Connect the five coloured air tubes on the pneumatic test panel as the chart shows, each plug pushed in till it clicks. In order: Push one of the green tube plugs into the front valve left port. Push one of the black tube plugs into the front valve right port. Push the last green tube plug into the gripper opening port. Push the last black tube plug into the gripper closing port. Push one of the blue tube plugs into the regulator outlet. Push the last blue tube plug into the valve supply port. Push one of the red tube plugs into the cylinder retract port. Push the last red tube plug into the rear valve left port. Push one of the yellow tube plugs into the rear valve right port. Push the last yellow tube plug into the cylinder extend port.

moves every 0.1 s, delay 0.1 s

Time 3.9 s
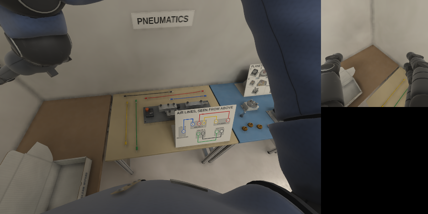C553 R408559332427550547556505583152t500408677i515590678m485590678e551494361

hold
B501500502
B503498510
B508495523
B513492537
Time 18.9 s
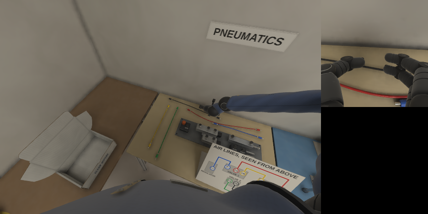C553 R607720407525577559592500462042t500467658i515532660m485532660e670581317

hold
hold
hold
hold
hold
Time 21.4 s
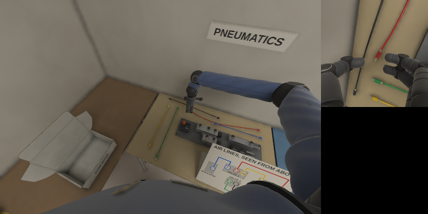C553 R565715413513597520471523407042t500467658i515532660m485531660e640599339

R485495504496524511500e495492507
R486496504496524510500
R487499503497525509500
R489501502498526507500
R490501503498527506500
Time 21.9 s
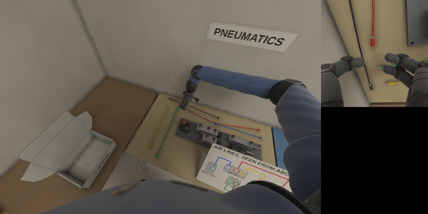C553 R558714414503599511433510426042t500467658i515532660m485531660e638599341

R490501502498527505500e492502505
R490501501498526504500e492495508
R490499503498526503500e491495508
R489497502498527502500e489493510
R486496502498527501500e487493511
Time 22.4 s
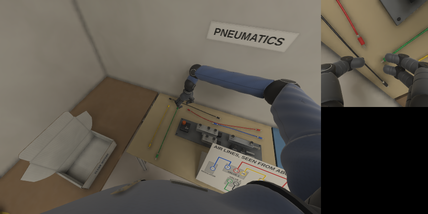C553 R553715416499600507404501471042t500467658i515532660m485531660e633599344

R485494502499527501500e485489514
R485496501499527501500e486491512
R484496502500527500500e485494511
R483504499500526500500e483497511
R484511498501523499500e483503508
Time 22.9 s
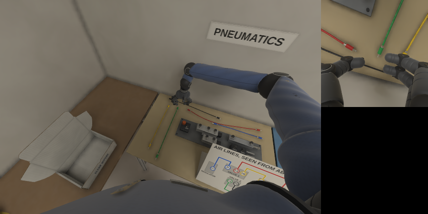C553 R546714417501600506402500520042t500467658i515532660m485531660e626595350

R489512497501515499500e487507504
R495506498501506500500
hold
hold
R498508496499500500500t500502500i500498500m500498500
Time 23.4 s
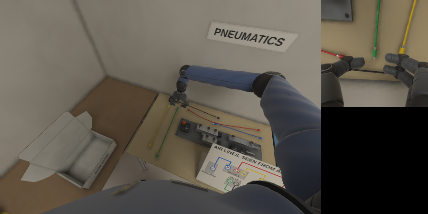C553 R542718417503600507407500537042t500467658i515532660m485531660e623596351

R496518494498500500500t500506500i500495500m500495500
R496522493498499501500
R497518495i500495500m500495500
R500514497t500502500i500496500m500496500
R499512499t500502500i500497500
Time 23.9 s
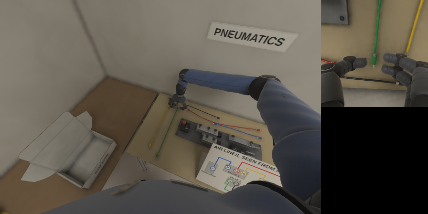C553 R541727415502600504407500536031t500473659i515526660m485526660e621602350

R499511499t500499500i500499500m500499500
R499510499t500504497i500495498m500495498
R499506499t500501500i500499500m500499500
R499501499t500505499i500496499m500496499
Rt500500502i500502502m500502501
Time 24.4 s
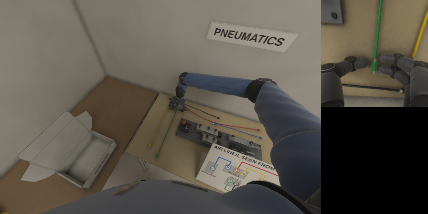C553 R541732415502600504407500536024t500475657i515522658m485522659e620604350

Ri500503502
Rt500502501i500498502m500497501
Rt500504501i500497502
Ri500496501m500495500
Rt500504500i500496500m500495500
Rt500503500i500496500m500495500
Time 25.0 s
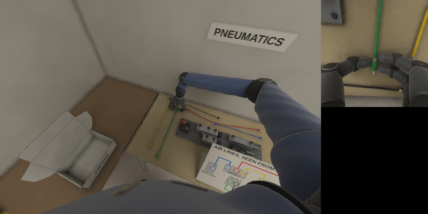C553 R541731415501600504407500536015t500480658i515518660m485518660e620604350

Rt500503500i500496501m500495500
Rt500503501i500496501m500495500
Rt500498501i500496501m500501500
Ri500496500
R499498499t500498500i500495500
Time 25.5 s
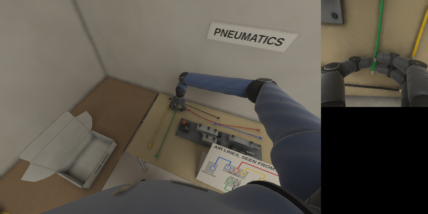C553 R541731415501600505407500536008t500483659i515513660m485514661e620604350

R500496499i500495500
R499492499i500495500
R499489499t500505498i500498498m500497498
R499485499t500510495i500495496m500492496
R500484499t500513493i500493495m500489495
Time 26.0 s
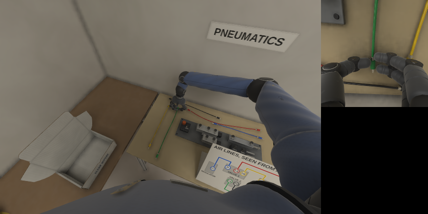C553 R541729415501600505407500536007t500482659i515508660m485515660e620603350

R499482499t500511494i500492496m500490496e501490504
R499483499t500498504i500502503m500501503
R499488500t500499505m500501504
R499495499t500500504i500503503
Rt500503499i500497499m500497499
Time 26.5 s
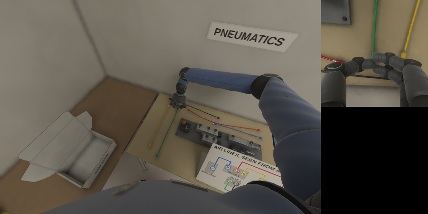C553 R541722415501600505407500536000t500490657i515505659m485507659e622599351

Rt500509494i500492495m500492495
Rt500511492i500490494m500490494
R499499498503497498500t500504496i500498497m500498497
R500501498506495497500t500491502i500511501m500511501
R501508499505496498500t500482503i500512501m500513502
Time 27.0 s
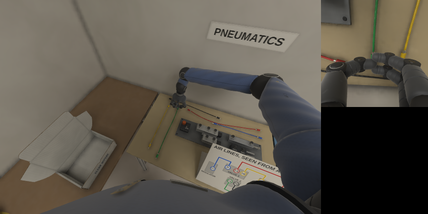C553 R541722415503600507406500534000t500493655i515504658m485505657e623598350

R501514500t500483503i500518502m500514502
R501516500m500512502
R500515500i500508501
R499513499
R499511498
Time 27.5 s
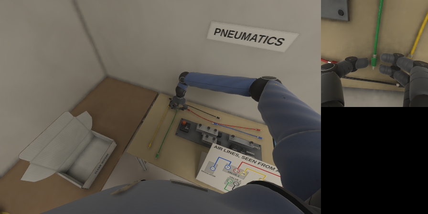C553 R542730415504599510405500532025t500475658i515523660m485523660e622603349

R499506499501500500500
R500502499
Ri500501502
hold
Rt500505501i500498502m500496500
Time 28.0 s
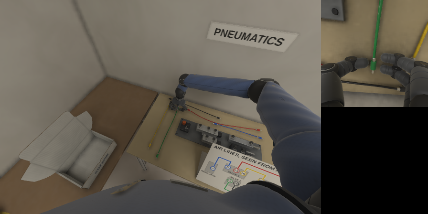C553 R542731416503599511405500532025t500475658i515523658m485524660e622604349

Ri500497502m500495500
Rm500495500
Rt500503500i500497501m500495500
Ri500497501m500495500
Rt500503500i500497501m500495500
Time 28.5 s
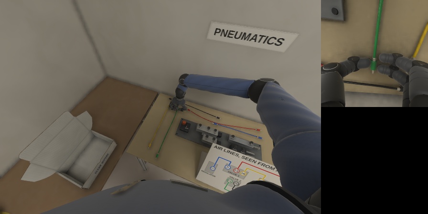C553 R542731416503599511405500532013t500481658i515518658m485516660e622604349

Ri500497502m500495500
Rt500500501i500497502m500498500
Rt500498501i500497502m500501500
Ri500497502
R501500498i500497501
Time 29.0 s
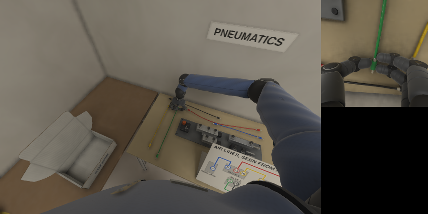C553 R542731416503599511405500532009t500482658i515513659m485515660e622604349

R501498498i500497501
R501495499t500504498i500499500m500496498
R500492499t500511495i500495497m500491496
R499490499t500515492i500491495m500488494
R498489499t500511494i500493496m500490495
